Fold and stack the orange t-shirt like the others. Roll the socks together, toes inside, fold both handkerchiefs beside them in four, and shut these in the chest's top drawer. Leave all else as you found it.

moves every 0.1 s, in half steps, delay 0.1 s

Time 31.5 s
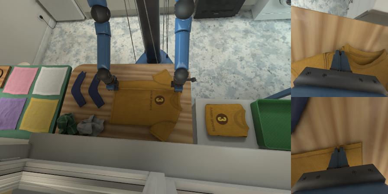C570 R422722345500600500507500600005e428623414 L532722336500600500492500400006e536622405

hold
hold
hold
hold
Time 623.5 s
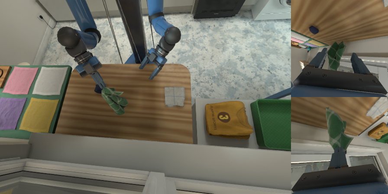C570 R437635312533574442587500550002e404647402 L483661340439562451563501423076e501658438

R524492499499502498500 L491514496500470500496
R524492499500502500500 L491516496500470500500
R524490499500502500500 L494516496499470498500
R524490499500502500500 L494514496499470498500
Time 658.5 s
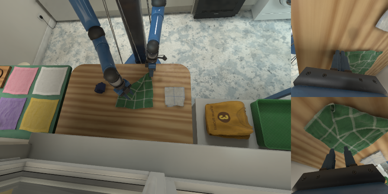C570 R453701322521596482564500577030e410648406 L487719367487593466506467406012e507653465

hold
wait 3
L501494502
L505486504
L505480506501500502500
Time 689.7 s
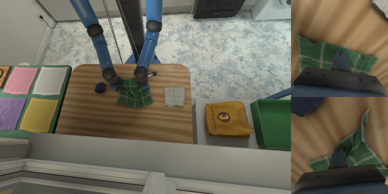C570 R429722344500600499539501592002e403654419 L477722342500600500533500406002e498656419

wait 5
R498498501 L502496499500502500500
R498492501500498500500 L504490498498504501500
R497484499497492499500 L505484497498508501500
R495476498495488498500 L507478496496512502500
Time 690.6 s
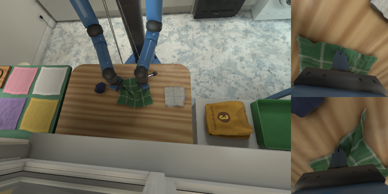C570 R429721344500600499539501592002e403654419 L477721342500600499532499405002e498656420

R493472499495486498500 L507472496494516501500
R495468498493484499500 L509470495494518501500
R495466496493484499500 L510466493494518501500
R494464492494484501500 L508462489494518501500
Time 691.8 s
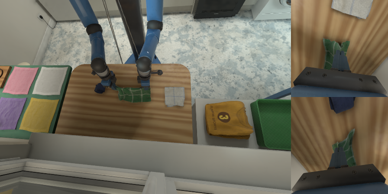C570 R426697336503598482515517597002e401655421 L481697332494598483502483401002e499656419

R497464481491494500500 L501464479491510500500
R496470484493496499500 L502470483492508502500
R498478487496496500500 L503478487
R498484492 L502484490498504501500
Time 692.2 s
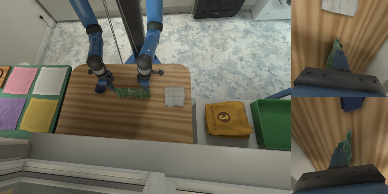C570 R425689332505597476510523597002e402654419 L481689328492597477496477403002e499656416

R500492496498500501500 L499492494
L499496498
hold
L501500502
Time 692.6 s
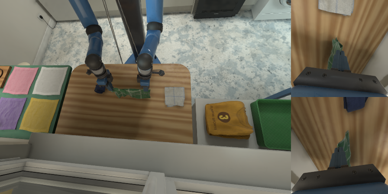C570 R425687330504597475509524597002e402654418 L481687326491597477494476403002e499655415

hold
hold
hold
hold
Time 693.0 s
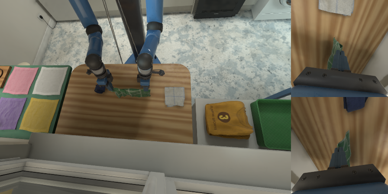C570 R425687330504597475509524597002e402654419 L481687326491597477494476403002e499655415

hold
hold
hold
hold
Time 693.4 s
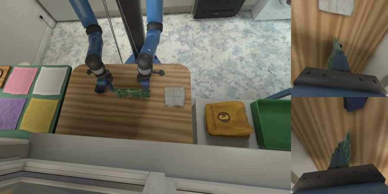C570 R425687330504597475509524597002e402654419 L481687326491597477494476403002e499655415

hold
hold
hold
hold
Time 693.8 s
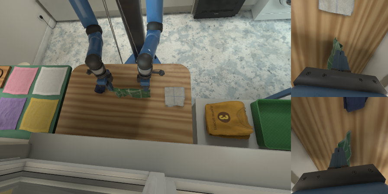C570 R425687330504597475509524597002e402654419 L481687326491597477494476403002e499655415

hold
hold
hold
R499502507 L501502506497500499500
R500506513496500500500 L500506513496500500500
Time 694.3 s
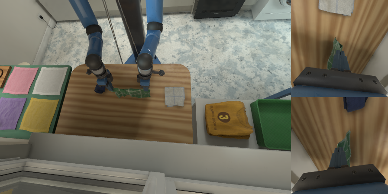C570 R425687330504597475510524597002e402654419 L481687326491597477494476403002e499655415

R501508520491500500500 L501510520491500500500
R502512526489500501500 L501510524489498501500
R502516530485500501500 L501516529487498500500
R501520533485500501500 L503520532485500501500
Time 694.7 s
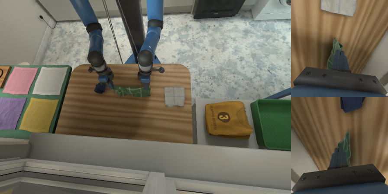C570 R425690335504595469509531595002e400656425 L482690331491595470495470405002e500657422

R501524533487500500500 L502522535485500501500
R503526532489502501500 L502526535487498502500
R503528532489502501500 L503530532491500500500
R501530533492500502500 L503530532491500500500
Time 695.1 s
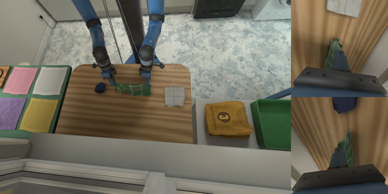C570 R426695342503591460510540591002e397658438 L482695338491592461496460408002e502658437

R501532533492500502500 L501530533491500500500
R503532532492500502500 L501532533491500500500
R503532532491500500500 L503532532493500499500
R501530533491500500500 L503532532493498499500
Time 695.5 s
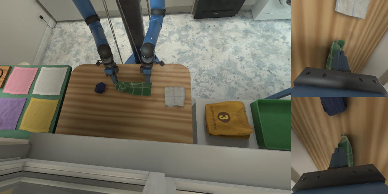C570 R426702349502589454509545589002e393658448 L483702345491589455496455411002e505657448

R501532533492500502500 L503530532491498500500
R503532532492500502500 L503530532491500500500
R503532532492500502500 L503532532491500500500
R501530533492500502500 L501532533491500500500
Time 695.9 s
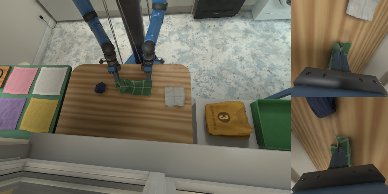C570 R427709357501586449509551585002e388657456 L483709352491586450496449414002e508655458

R501530533494500501500 L501530533495500498500
R502530530 L502528530496500497500
R502524526498500501500 L503524528
R501520524499500503500 L501522524499500498500
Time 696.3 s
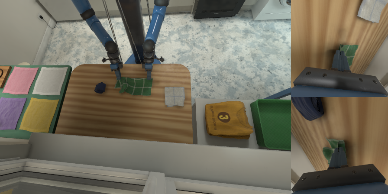C570 R427716363500584445509554583002e383656461 L484716359492584446496446416002e511652466

R501516520 L501518520
R500512513 L502510513
R499506507 L501504506
R499502503
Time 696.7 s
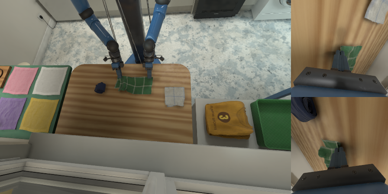C570 R428719367499584445508555583002e381655462 L484719363493584446495446416002e513651468

hold
hold
R500500500500502500512 L500500500500500500512
hold
hold
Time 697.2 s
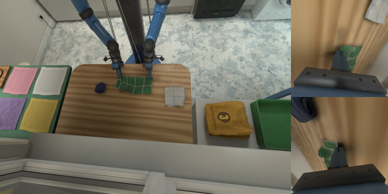C570 R428719367499584445509555583002e381655462 L484719363493584446495446416002e513651468

hold
hold
hold
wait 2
R502494504 L500496504
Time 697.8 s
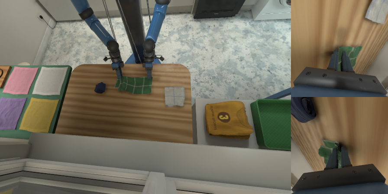C570 R428719367499584445509555583014e381655462 L484719363493584446495446416014e513651468

R502490508503500501500 L502490508502500499503
R501484511 L502484513
R500480513504498500503 L500480513504500500504
R501478515506498499500 L500478513506500499500
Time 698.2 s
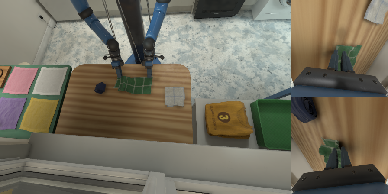C570 R428717369498585447508553584014e380655462 L484717365493585447495447415015e514650470

R499478512506500499507 L499478512507498501503
R500480504510506497500 L498480505508490503500
R499484498512510496511 L497482499512480505504
R498486492512512494500 L495484491514474506500
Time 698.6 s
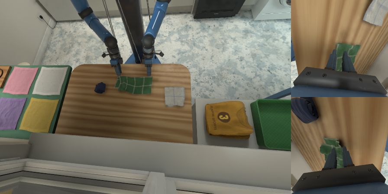C570 R428712371499588452511548587025e380655463 L484712367495588452500452412026e515650470

R496488488514514493503 L494486488514470506504
R495490487515516494500 L493488486515470508500
R496490484515516494504 L493488486515470508503
R496490484514514493500 L493488486515470508500
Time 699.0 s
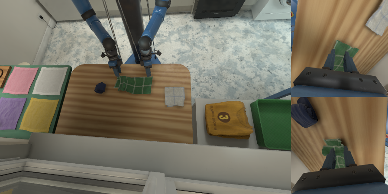C570 R427710369498592462523538590032e385656459 L483709364499592462523463410033e513653463

R497490486514514493504 L493488486515470508504
R497490486514514493500 L492488484514470506500
R496490484514514493504 L492488484514470506504
R498490483515516494500 L492488484515470508500
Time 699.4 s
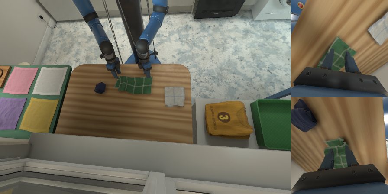C570 R426708365501596472535526590040e390657454 L481706361502596472545474414041e509656453

R498490483515516494500 L489490483514470509500
R497492481512520492500 L485492480509470509500
R497494477509524491500 L485494479507468510500
R497496477507526492500 L484496477505468511500
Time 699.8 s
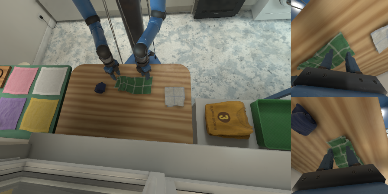C570 R426706361503598481548515586040e394658446 L478705357501598481565485426040e505657444

R499496476507528492503 L482496478505468511503
R499498476507528492500 L482496478505468511500
R499498476507526492500 L484496477505468509500
R499498480507522492500 L485498480505472509500
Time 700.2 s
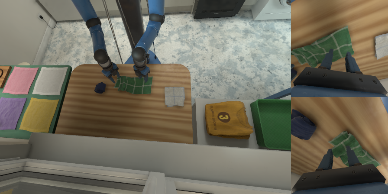C570 R425705356506599486566507575043e396658440 L474704352497599485582494444040e502658436

R498496483506520495500 L487498484505476509500
R498498487504514495500 L489498488503482505500
R499498489503508496500 L491498491502490504500
R500498496 L495498496
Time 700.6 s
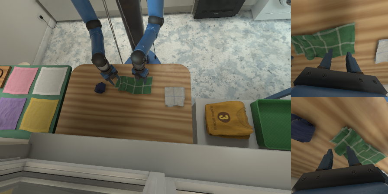C570 R425705352509599489575500566043e397657435 L472704349495599487591500458043e501658431

R502498499500502500500
hold
R500500500
L500500500
R502500499500502500500 L501502497
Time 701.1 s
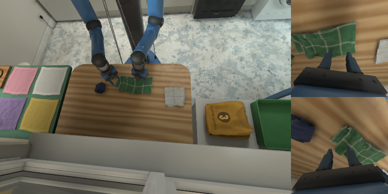C570 R425705352509599489576500565043e398657434 L471703348494599488591500458043e500658430

R503502496500508500500 L504504495500500500494
R506504495500516500500 L509508491500502500500
R510506493501522502500 L513512486500502500486
R511508490501526502500 L516516483500504500500
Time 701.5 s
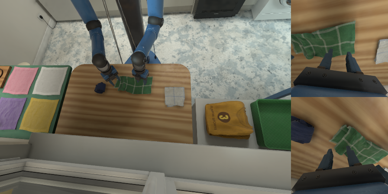C570 R426705351508599489580500560043e398657433 L472704347494599488591500458043e500658430

R511510487502530499500 L519520481500504500479
R512512489502534499500 L519520481500504500500
R512510489501534502500 L519518479499504498492
R512510489501532502500 L519518479499506498500
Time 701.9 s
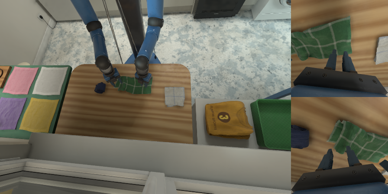C570 R428708349505599489592500540043e399657430 L476709343494599488589500455022e500658427

R514510488502532499500 L519520479498504501494
R513510486502534499500 L519520481500504500500
R511512487501532502497 L519518481500504500500
R508516494501522502500 L513520486
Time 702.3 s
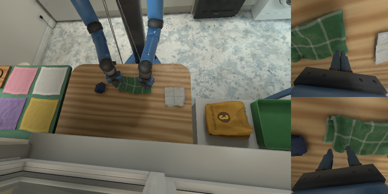C570 R431710346502599489599500516043e401656427 L480713339494599488588500452007e500657424

R505518497502514499500 L506522495
R504522498502508499500 L503520501
R502522499502506499500 L503520501500502500504
R502520499500506500500 L503518501500502500504
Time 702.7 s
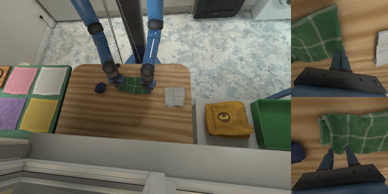C570 R433714345500600490600500503040e403655424 L482718337493599488587500451007e500657423

R502516499500504500500 L502516499500500500504
R502512499500502500500 L500512500500500500503
R502506499500502500500 L500506500500500500497
R500502500
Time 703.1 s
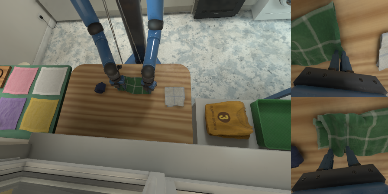C570 R433718344500600491600500500040e403655424 L483721337493599488587500451011e500657422

hold
hold
L500502500500500500497
hold
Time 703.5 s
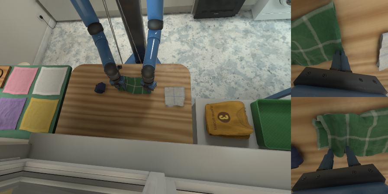C570 R433718344500600491600500499040e403655424 L483721337493599488587500451005e500657422

L500502500500500500507
hold
hold
hold
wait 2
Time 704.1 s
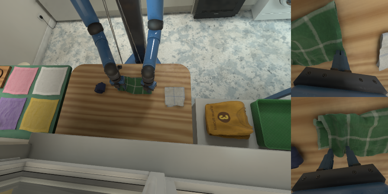C570 R433718344500600491600500499040e403655424 L483721337493599488587500451004e500657422

R500500500500500500486
hold
hold
hold
R500500500500500500487
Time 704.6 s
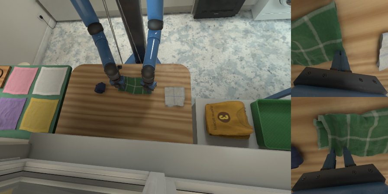C570 R433718344500600491600500499026e403655424 L483721337493599488587500451004e500657422

hold
hold
hold
R502500499500500500487
hold
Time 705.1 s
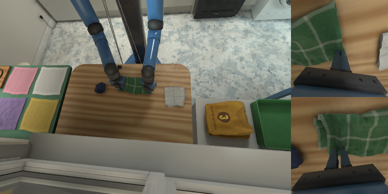C570 R433718344500600491600500499013e403655424 L483721337493599488587500451004e500657422

hold
hold
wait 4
R497498499503500501510
R496496497504502500518
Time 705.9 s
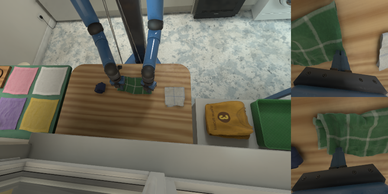C570 R433718344500600491600500499000e403655424 L483721337493599488587500451004e500657422

R494494496506504499500
R492492497507506501530
R491492496507508501500
R491492496509508500506
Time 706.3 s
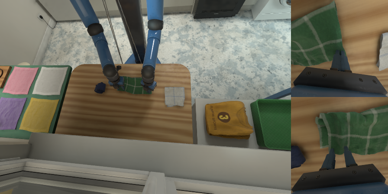C570 R431717344499600496600501496031e403655421 L483721337493599488587500451004e500657422

R492494497506504499500
R495496498504502500500
hold
hold
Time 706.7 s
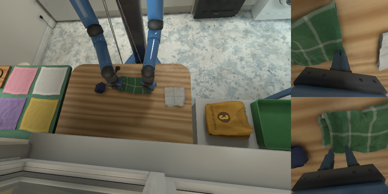C570 R430716343500600500600500492036e404654419 L483721337493599488587500451004e500657422

hold
R500502500
R500504500
R499508498
R499512498500500500497
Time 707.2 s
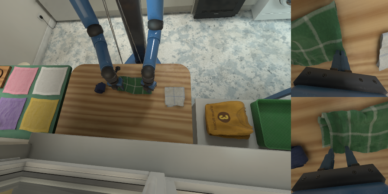C570 R430717343500600500600500492036e404654418 L483721337493599488587500451004e500657422

R501516497
R500518496
R498518496
R499514498
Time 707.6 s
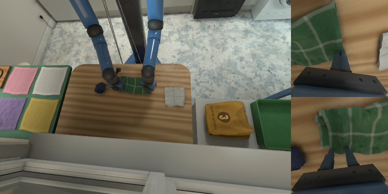C570 R430720342500600500600501492033e404653417 L483721337493599488587500451004e500657422

R500510500
R499506498
hold
hold
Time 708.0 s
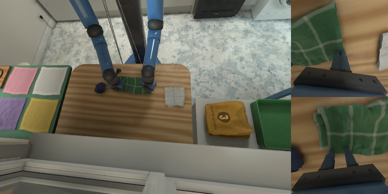C570 R430722342500600500600500492033e404653417 L483721337493599488587500451004e500657422

R500504500500500500493
hold
hold
R500502500500500500504
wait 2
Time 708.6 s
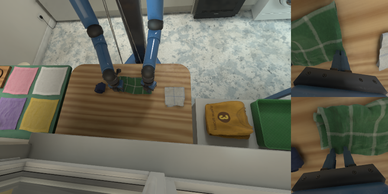C570 R430722342500600500600500492026e404653417 L483721337493599488587500451004e500657422

R501502502500500500494
hold
R498504501500500500493
hold
R500502500500500500497
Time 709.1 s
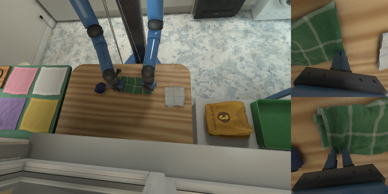C570 R430722342500600500600500492020e404653417 L483721337493599488587500451004e500657422

hold
R501504502500500500496
hold
R499502503500500500497
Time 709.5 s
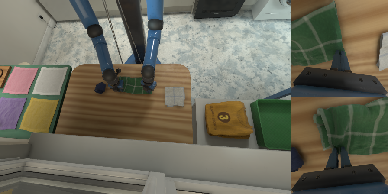C570 R430722342500600500600500492013e404653417 L483721337493599488587500451004e500657422

hold
hold
R500502500500500500497
hold
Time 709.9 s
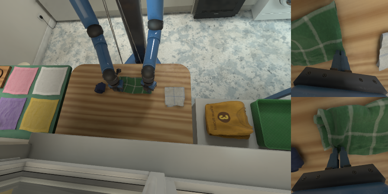C570 R430722342500600500600500492011e404653417 L483721337493599488587500451004e500657422

R500502500500500500495
hold
hold
hold
